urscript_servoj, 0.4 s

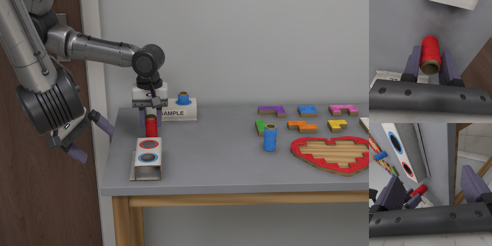R joints 21 2 -123 88 -25 -93 25, 137 69 68, 70 13 -70, -69 -13 -71, 94. L joints -23 7 -5 106 4 -83 107, 243 238 60, 0 0 -100, -98 -18 0, 32. Torso joints 583. Base. Camera 545 -1085 685, -14 89 -42, 99 15 -1
servoj([0.3737, 0.0368, -2.1482, 1.5303, -0.4307, -1.6146, 0.4285]) # right
rq_move(0) # right
servoj([-0.3928, 0.1136, -0.0900, 1.8466, 0.0738, -1.4457, 1.8692]) # left
rq_move(168) # left
set_torso([0.583])
set_base([0.000, 0.000, 0.0000])

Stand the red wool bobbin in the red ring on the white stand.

servoj([0.3741, 0.0375, -2.1483, 1.5322, -0.4307, -1.6157, 0.4279]) # right
servoj([-0.3961, 0.0860, -0.1294, 2.0326, 0.0323, -1.6287, 1.9058]) # left
rq_move(181) # left
set_base([0.000, 0.000, -0.0001])
